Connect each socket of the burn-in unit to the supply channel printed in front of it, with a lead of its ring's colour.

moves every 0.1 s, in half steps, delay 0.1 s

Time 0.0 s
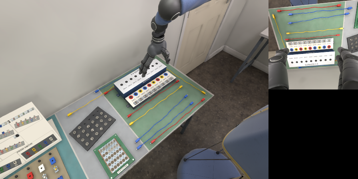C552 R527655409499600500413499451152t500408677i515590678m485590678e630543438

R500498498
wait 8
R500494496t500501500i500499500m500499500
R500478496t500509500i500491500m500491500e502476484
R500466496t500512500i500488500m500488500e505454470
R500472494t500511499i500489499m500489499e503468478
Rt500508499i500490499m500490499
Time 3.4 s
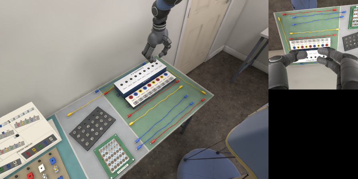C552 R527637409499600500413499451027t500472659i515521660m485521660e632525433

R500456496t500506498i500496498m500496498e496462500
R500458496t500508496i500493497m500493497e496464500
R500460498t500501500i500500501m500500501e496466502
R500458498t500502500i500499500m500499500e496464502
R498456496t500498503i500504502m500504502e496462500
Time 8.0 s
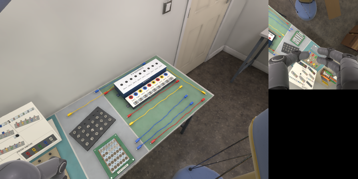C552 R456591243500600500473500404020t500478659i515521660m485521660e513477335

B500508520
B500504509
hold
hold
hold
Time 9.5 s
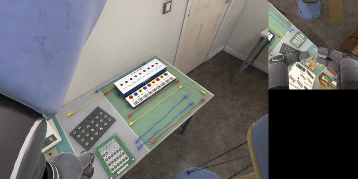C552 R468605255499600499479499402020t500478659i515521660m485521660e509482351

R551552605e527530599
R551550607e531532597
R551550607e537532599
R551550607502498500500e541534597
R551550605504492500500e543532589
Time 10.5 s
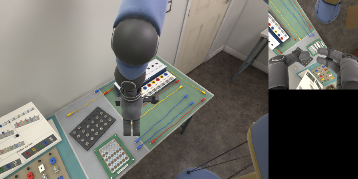C552 R495634316496600504503504400020t500478659i515521660m485521660e531497401

R553550599526424503500e527522541
R551550597528420501500e521528533
R549548593532420497500e513532530
R549546589534420493500e509536526
R547546587536420491500e505542522
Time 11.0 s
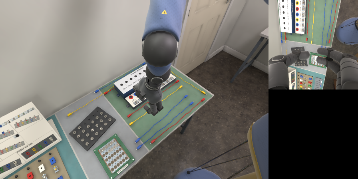C552 R509649345486597521567525430020t500478659i515521660m485521660e538504412

R547546587538420489500e505546524
R547546587540422485500e503552524
R547548589542424483500
R547552593543428481500e521590549
R549556597541432479500e554616570
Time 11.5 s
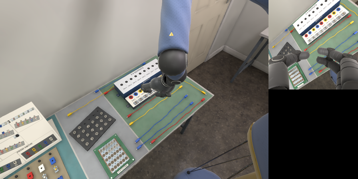C552 R521663370475589539597525505020t500478659i515521660m485521660e540517419

R547554593535446481500e582612580
R542552585530460485500e600598577
R536546573520474491500e618578573
R530540559512488498500
R523536549504496500500
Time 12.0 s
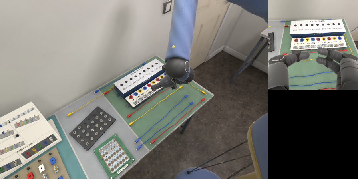C552 R533678396468581550585501552020t500478659i515521660m485521660e562543438

R521538545
R523544545
R521546539
R513540526e631538524
R504528510500498502500e596532513
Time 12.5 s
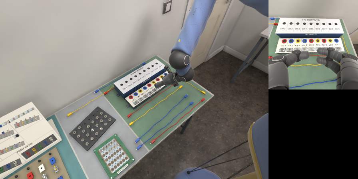C552 R539691410468580551584499554020t500478659i515521660m485521660e597554450

R500512500e566518508
Re544506503
hold
hold
hold
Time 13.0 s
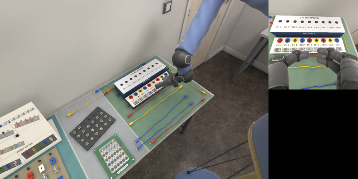C552 R540695412467580551584499555020t500478659i515521660m485521660e607558452

hold
hold
hold
R498494490
R496494490
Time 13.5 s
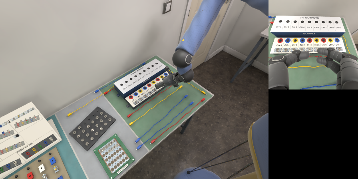C552 R540695412467580551584500554020t500478659i515521660m485521660e608558452

hold
hold
R502492492
R505474482e512508502
R503456468496504502500e516516502
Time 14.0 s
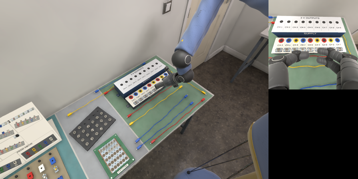C552 R540694411467580551584500555020t500478659i515521660m485521660e606557452

R489462458480516511500e562522504
R469478455465528519500e600524507
R455492459455534521500e600514505
R447500462451536521500e578504500
R439506460447540520500
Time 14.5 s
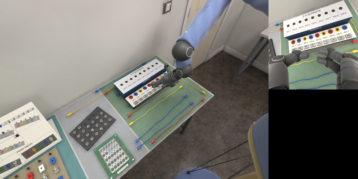C552 R533688401465587535592524532020t500478659i515521660m485521660e618562452

R429512456440544518500
R423518456436548514500
R423522456436550508500
R423524458436550504500
R423528460436548498500e468508499
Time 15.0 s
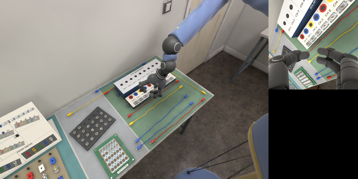C552 R513694388463593501589535471020t500478659i515521660m485521660e619563452

R425530460436548494500e458510497
R425534462436550488500e450518495
R429540466440546484500e444530492
R435548468443542482500e440540488
R447558472455532483500e440542486
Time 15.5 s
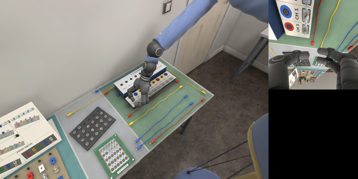C552 R492704378465587464566495425020t500478659i515521660m485521660e605568451

R463564477476518491500e442542484
R477560483e454536485
R490550488498502502500e470528489
R496532492
R500512496
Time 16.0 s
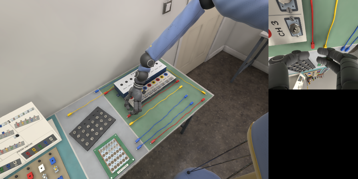C552 R485720373466582454556478420020t500478659i515521660m485521660e591577447

hold
R502498498
hold
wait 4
R504498502
hold
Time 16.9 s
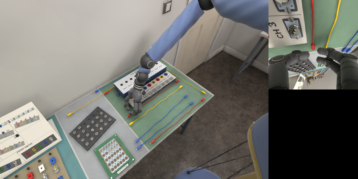C552 R484721373466582454556479420020t500478659i515521660m485521660e590578447

hold
hold
R504504496506494496500t500498500i500502500m500502500
R506512496512488492500
R502514494512486492500
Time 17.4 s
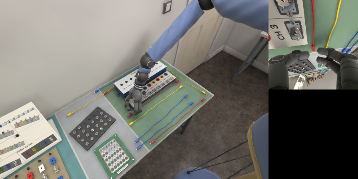C552 R485722373467583455557479421021t500478659i515521660m485521660e589578446

R500510496510490494500
R500504496
hold
hold
hold
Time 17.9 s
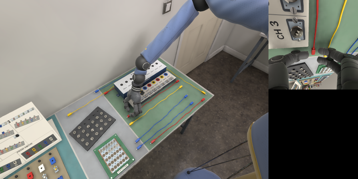C552 R485725373474587458562482424024t500476659i515522660m485522660e583578445

R500502496502500498500
R500506494
R500506494502498500500
R500506496
R500506496
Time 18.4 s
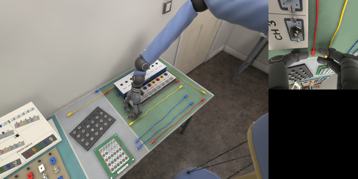C552 R485726372475588459562482424024t500476659i515523660m485522660e582579444

R500506496
R500506496
R500506496
R498506496
R498506496
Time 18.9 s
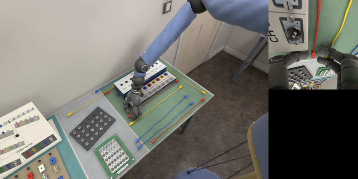C552 R485729371475588459562482424024t500476659i515523660m485522660e580580443

R502496498
hold
hold
hold
hold
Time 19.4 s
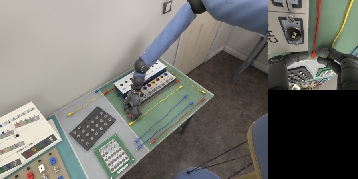C552 R484729371475588459562482424024t500476658i515523660m485523660e580581443

hold
R500480496496504502500t500501500m500499500
R502464496494510504500t500503499i500498499m500498499
R502466498492514506500t500505498i500496498m500496498
R504474498490516508500t500500501i500500501m500499500
R502484500490514506500t500501500i500499500m500499500
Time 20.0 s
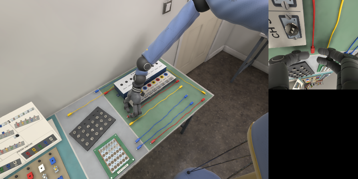C552 R484724371470586458558481421020t500479658i515521659m485521659e586579445

R502494498492510504500t500498501i500500501m500501501
hold
hold
hold
hold
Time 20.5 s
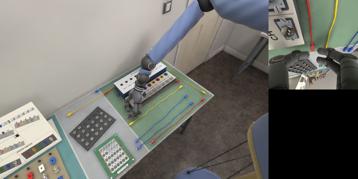C552 R484722371464582456552478418020t500478658i515521660m485521660e591580446

R502496498
R502498496
R498504492500500502500
R494512490
R494514492
R496512496
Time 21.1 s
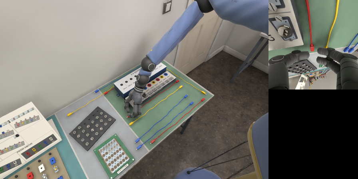C552 R484724370464582455552478418021t500478658i515521660m485521660e590581446

R500506498
hold
hold
hold
R500498498
R500502498500502500500
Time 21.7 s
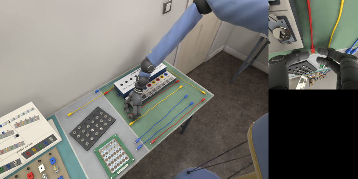C552 R483726370463582455552478418021t500478658i515521660m485521660e588583445

R502506498
R502508498
R502508498
R502506498
R502506498
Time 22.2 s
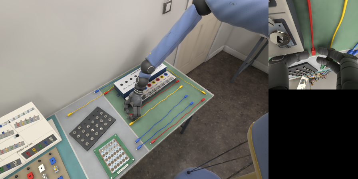C552 R483728370463582456552478417021t500478658i515521660m485521660e588584445

R502496498
hold
hold
hold
hold
hold
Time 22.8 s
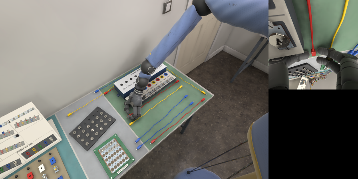C552 R483729370463582456552478417020t500478658i515521660m485521660e588584445

Rt500501500i500499500m500499500
R500496496t500502500
R498496496t500505498i500496498m500496498
Rt500502500i500499500m500499500
R500496498t500504499i500496499m500496499
Rt500500501i500500501m500500501
Rt500499501
R502496498
Rt500503501i500496501m500497501
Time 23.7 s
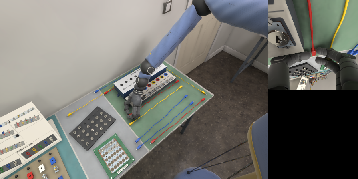C552 R483728370463582456552478417014t500481658i515518660m485518660e588584445

Rt500505500m500495500
Ri500495500m500495500
Rt500504500i500494500m500495500
Rt500499500i500499499m500495500
Rm500495500
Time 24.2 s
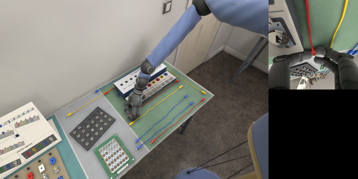C552 R483728370463582456552478417006t500485659i515514661m485512660e588584445

Rt500500499i500498499m500500499
Rt500508496i500492497m500496497
Rt500516490i500486493m500490493
Rt500520486i500482490m500486491
hold
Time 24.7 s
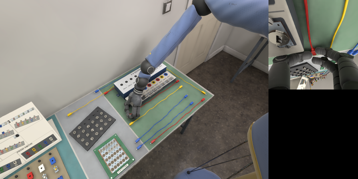C552 R483728370463582456552478417000t500486658i515514661m485504656e588584445

Rt500520487i500479489m500493497
hold
Rt500520486i500478488m500494497
Rt500520485i500477487m500493496
R502494496
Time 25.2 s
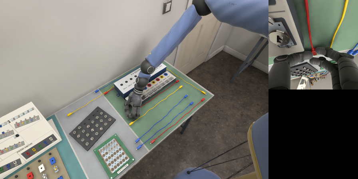C552 R483728370463582456552478417000t500488659i515515661m485500655e588584445

R502470498
R502440498504498502500
R504414502514492508500
R510402506526482515500
R516414510543472523500e534450515
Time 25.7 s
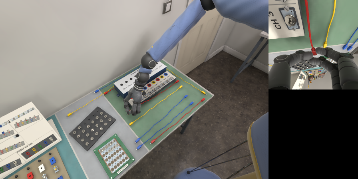C552 R483714371461583460556487418000t500488659i515515661m485499655e593579447

R518438513557462528500
R521456517565458526500
R527466519567458522500
R529474521568458516500
R531480521570460510500
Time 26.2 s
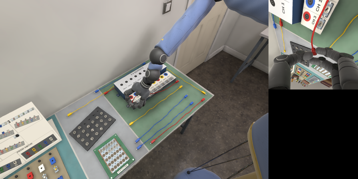C552 R489700377450586492578540452000t500488659i515515661m485499655e600570450

R533486519572460506500e478498497
R533492519572460502500
R531498519572462496500
R531506517574466490500
R525512517572468486500e415524474
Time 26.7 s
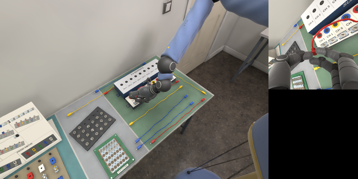C552 R497698384445579528583552517000t500488659i515515661m485499655e595571449

R515522518566472484500
R503538520548482487500t500520486i500476486m500493496
R497550522530490491500
R495550520
R490534514506500498500
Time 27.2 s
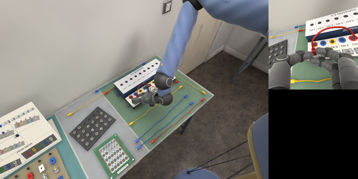C552 R499707390445567550581528552000t500488659i515515662m485499655e574576442

R496518506
hold
hold
hold
hold
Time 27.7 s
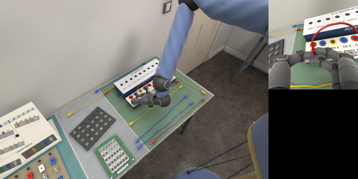C552 R498711392446567551581527552000t500488659i515515662m485499655e568576440

hold
hold
R486492508e498486502
R473490521e512486508
R465492529e528496509
R463496533e534504511
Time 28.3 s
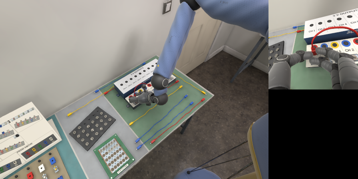C552 R493710396446567551582526551000t500488659i515515662m485499655e570575440

R465502529e524506507
R471508521e502500500
R480514513t500521485i500475485e494502494
R488512506e498504498
R498506500
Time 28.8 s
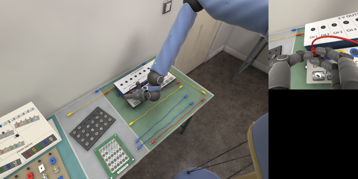C552 R486713403446567551582526551000t500488659i515516662m485499656e575578442

hold
hold
hold
hold
R500498498
hold
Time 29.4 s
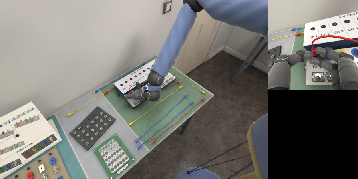C552 R485714403446567551581527552000t500488660i515516662m485499656e575578442

R502498496
R502498496
R502500498
hold
hold
